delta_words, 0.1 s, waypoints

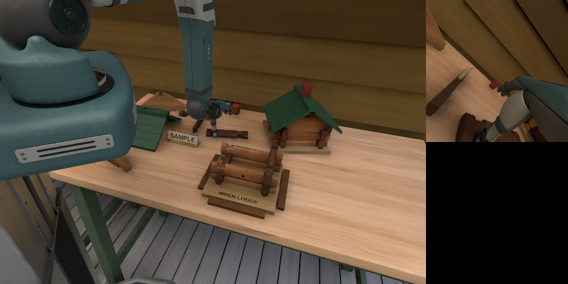R 42 517 873, 21 93 31, 41 -37 83, 96, tips 15 -12 123, 21 106 124, 4 107 125. Base. Camera 1375, 1 57 82, 100 -2 0

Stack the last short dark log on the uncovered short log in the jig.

R away 20 cw 2 close 1t500500500i500500500m500500500
